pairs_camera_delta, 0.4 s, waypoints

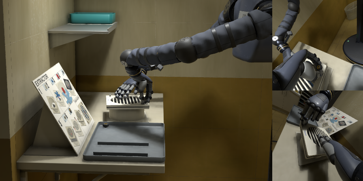R -9 54 2150, -3 100 1, -54 -1 -84, 29, tips 56 104 74, 27 143 97, 4 153 102, -18 145 97, -40 123 85. L 38 41 1983, -1 98 21, -55 17 -81, 18, tips 17 -29 124, 24 -61 126, 6 -62 126, -10 -43 56, -22 -42 51. Camera 563, 1 -98 -21

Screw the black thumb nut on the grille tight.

R: position x=+3 y=+9 z=+4 rotation rx=+1.9 ry=+0.5 rz=-2.1 grip=-15 thumb thumb_x=+0 thumb_y=+0 thumb_z=+0 index index_x=+0 index_y=+0 index_z=+0 middle middle_x=-1 middle_y=-15 middle_z=+14 ring ring_x=+1 ring_y=-3 ring_z=+4 little little_x=+0 little_y=+0 little_z=+1 | L: position x=-2 y=-3 z=-1 rotation rx=+0.3 ry=-24.2 rz=-5.6 grip=+15 thumb thumb_x=-1 thumb_y=+9 thumb_z=+0 index index_x=+0 index_y=-11 index_z=+0 middle middle_x=+0 middle_y=-11 middle_z=+0 ring ring_x=+0 ring_y=+1 ring_z=+2 little little_x=+1 little_y=+1 little_z=+0
